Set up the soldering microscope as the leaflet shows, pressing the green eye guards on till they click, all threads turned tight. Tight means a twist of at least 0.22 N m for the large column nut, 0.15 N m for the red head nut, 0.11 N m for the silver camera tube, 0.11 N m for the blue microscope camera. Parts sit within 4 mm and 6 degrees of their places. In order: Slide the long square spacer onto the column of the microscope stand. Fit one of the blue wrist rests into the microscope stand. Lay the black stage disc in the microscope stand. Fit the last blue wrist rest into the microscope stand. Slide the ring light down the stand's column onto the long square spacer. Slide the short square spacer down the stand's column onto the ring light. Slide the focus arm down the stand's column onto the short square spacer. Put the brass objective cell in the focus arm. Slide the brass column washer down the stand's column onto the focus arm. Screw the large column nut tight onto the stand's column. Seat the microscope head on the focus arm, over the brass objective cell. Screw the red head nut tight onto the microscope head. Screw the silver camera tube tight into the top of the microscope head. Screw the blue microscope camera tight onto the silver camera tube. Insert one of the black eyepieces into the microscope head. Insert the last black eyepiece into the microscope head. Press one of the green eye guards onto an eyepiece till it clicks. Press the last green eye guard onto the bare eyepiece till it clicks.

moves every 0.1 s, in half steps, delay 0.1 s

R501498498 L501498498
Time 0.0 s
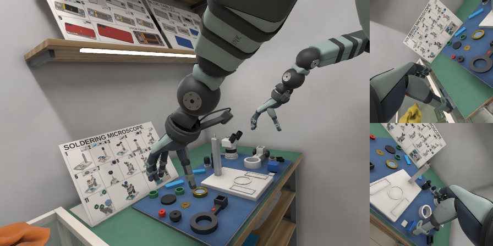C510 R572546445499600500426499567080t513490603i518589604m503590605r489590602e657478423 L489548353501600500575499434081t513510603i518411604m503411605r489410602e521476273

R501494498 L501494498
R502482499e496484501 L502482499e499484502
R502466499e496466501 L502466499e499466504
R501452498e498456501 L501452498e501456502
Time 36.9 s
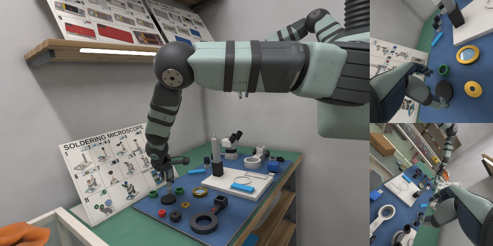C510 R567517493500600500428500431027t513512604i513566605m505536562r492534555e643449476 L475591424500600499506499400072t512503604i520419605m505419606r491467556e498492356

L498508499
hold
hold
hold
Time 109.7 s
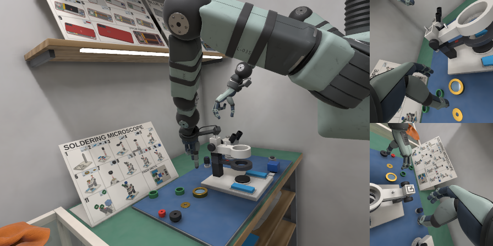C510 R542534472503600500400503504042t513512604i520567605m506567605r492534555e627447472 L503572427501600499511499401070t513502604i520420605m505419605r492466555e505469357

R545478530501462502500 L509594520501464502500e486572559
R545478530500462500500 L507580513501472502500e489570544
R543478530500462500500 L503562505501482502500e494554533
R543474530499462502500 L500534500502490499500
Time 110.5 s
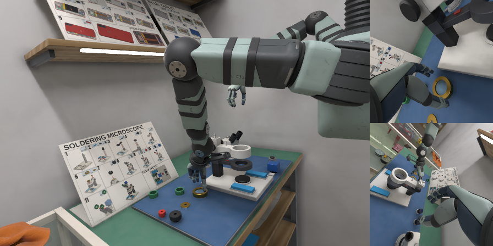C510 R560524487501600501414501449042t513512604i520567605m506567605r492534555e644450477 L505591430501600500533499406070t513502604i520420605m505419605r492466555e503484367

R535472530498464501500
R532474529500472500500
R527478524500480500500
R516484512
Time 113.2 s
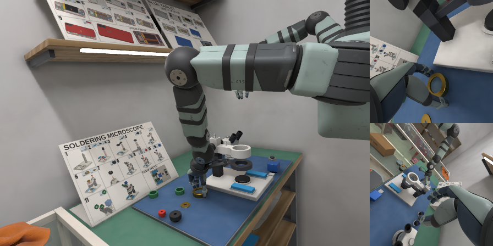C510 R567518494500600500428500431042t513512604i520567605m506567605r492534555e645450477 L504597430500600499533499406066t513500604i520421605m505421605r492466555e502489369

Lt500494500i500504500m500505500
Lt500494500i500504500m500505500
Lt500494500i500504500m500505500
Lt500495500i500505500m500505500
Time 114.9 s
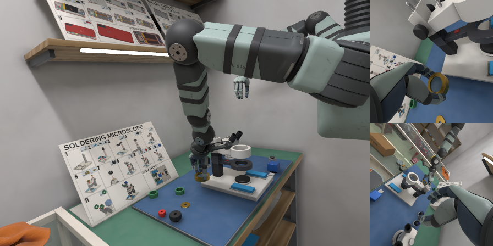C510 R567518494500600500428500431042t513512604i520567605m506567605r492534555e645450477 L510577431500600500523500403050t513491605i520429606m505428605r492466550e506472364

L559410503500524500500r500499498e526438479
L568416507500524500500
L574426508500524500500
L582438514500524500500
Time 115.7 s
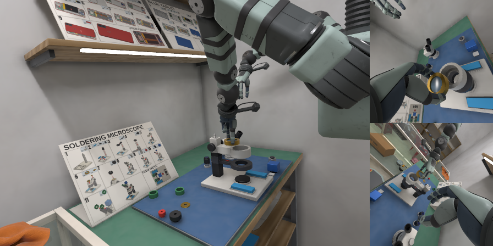C510 R567518494500600500428500431042t513512604i520567605m506567605r492534555e644450477 L544553439499600500485500401050t513491605i520429606m505428605r492464547e520453369

L532524510500508500500
L511518503
hold
L501498496502500499500
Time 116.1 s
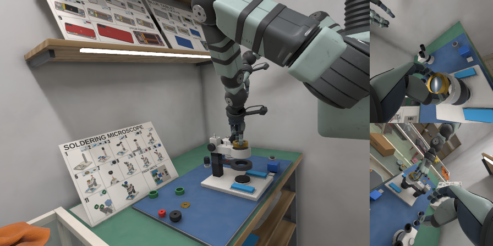C510 R567518494500600500428500431042t513512604i520567605m506567605r492534555e644450477 L547556440499600500483500401050t513491605i520429606m505428605r492464547e521455374

hold
hold
hold
hold
hold
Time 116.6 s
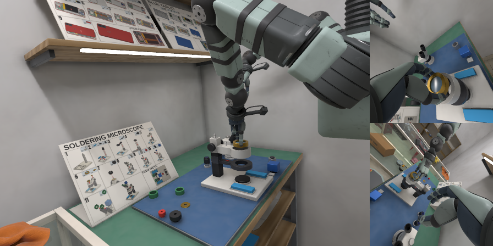C510 R567518494500600500428500431042t513512604i520567605m506567605r492534555e644450477 L547556440500600500483500401050t513491605i520429606m505428605r492464547e521455373

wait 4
L499498498
hold
hold
hold
L499500496
L499504496498500499500
L497508497497500497500
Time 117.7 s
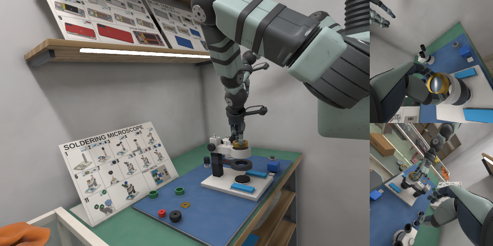C510 R567518494500600500428500431042t513512604i520567605m506567605r492534555e644450477 L547556440500600500483500401050t513491605i520429606m505428605r492464547e521455373

L497508497
L499508496499500498500
L501508496
L501508498
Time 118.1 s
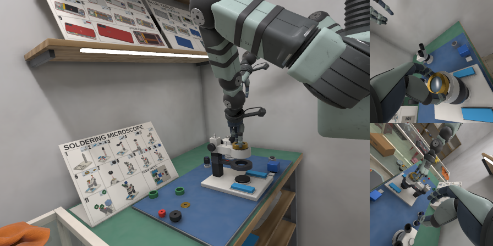C510 R567518494500600500428500431042t513512604i520567605m506567605r492534555e644450477 L546558440502600498483499401050t513491605i520429606m505428605r492464547e519457374

L501508498
L501506498
hold
L499498496
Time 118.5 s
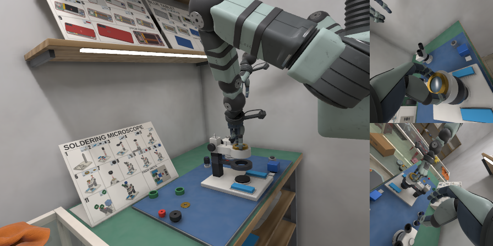C510 R567518494500600500428500431042t513512604i520567605m506567605r492534555e644450477 L546560440501600499483499401050t513491605i520429606m505429605r492464547e519458375

hold
hold
L501498498
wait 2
Lt500493500i500503500m500503500
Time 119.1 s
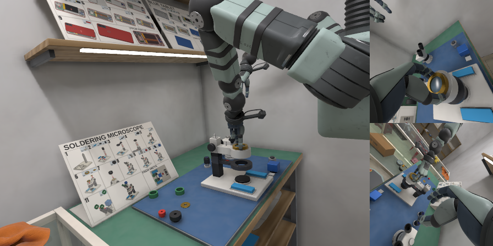C510 R567518494500600500428500431042t513512604i520567605m506567605r492534555e644450477 L546560440501600499483499401050t513491605i520429606m505429605r492464547e519458375

Lt500499500i500501500m500501500
Lt500501500i500499500m500499500
hold
Lt500501500i500499500m500499500
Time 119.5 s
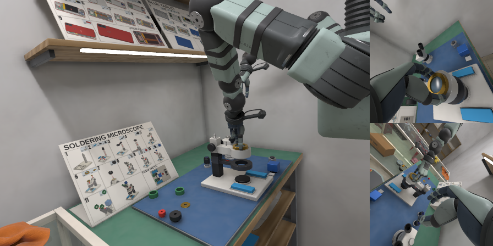C510 R567518494500600500428500431042t513512604i520567605m506567605r492534555e644450477 L546560440501600499483499401053t513493605i520428606m505427605r492464547e519458375

Li500498500m500498500
Lt500505500i500495500m500495500r500501503
Lt500507500i500493500m500494500r500501504
Li500496500m500496500r500501504
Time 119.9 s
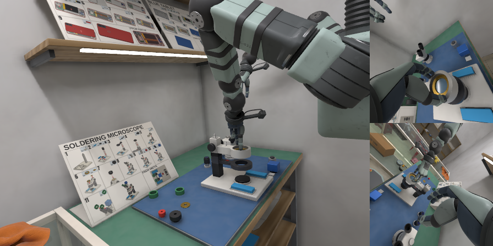C510 R567518494500600500428500431042t513512604i520567605m506567605r492534555e644450477 L546560440501600499483499401061t513497605i520423606m505423605r492465549e519458375

Lr500501505
Lr500501504
Lr500501503
Lr500500502
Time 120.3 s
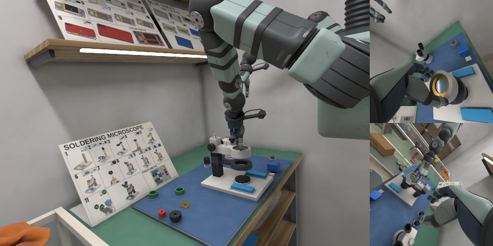C510 R567518494500600500428500431042t513512604i520567605m506567605r492534555e644450477 L546560440501600499483499401066t513500605i520421606m505422605r492466555e519458375

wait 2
L499484496
L499472496
L499476496
hold
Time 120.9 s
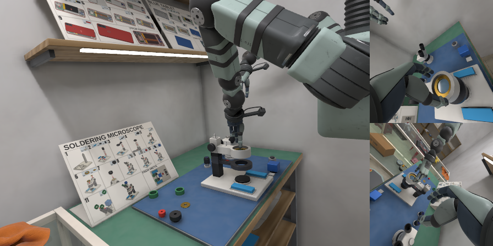C510 R567518494500600500428500431042t513512604i520567605m506567605r492534555e644450477 L546556440501600499483499401066t513500605i520421606m505422605r492466556e520455372

L499498498
hold
hold
Lt500501500i499498500m500505499
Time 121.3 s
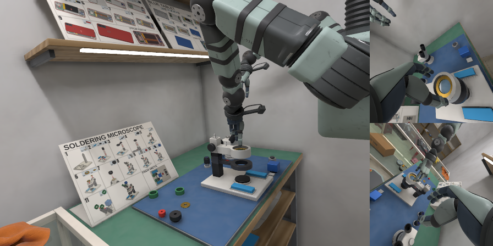C510 R567518494500600500428500431042t513512604i520567605m506567605r492534555e644450477 L546556440502600498483499401066t513500605i520421606m505422605r492466556e520455372

Lt500504500i496495500m499522492
Lt500508499i494492499m499534478
Lt500509499i494493498m500533467
Lm501519467
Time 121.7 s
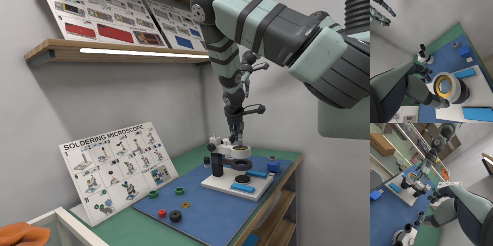C510 R567518494500600500428500431042t513512604i520567605m506567605r492534555e644450477 L546556440501600499483499401061t512506604i516414605m504451590r492466556e520455372

Li498498499
hold
Lm500501497
hold
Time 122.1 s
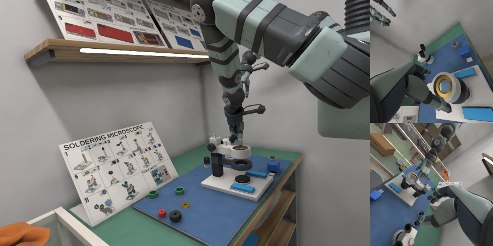C510 R567518494500600500428500431042t513512604i520567605m506567605r492534555e644450477 L546556440501600499483499401060t512510603i513413604m505463563r492466556e520455372

hold
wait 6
L487484491t500494501i500502501
L471474483499496498500t500491499i500506501
L447494472499494496500t500489495i500509497
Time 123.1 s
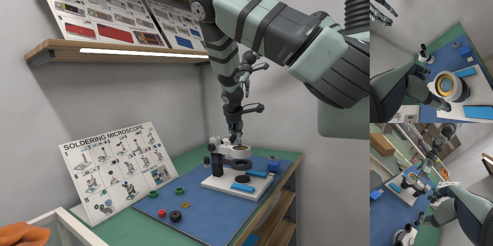C510 R567518494500600500428500431042t513512604i520567605m506567605r492534555e644450477 L543553439502600498485499401053t513505604i513415605m505464562r492466556e520454369

L426522463500492494500t500489489i500510492
L415540460500490492500t500489488i500509488
L418548461500490494500t500495493i500508489
L420550463500490494500t500495496i500503494
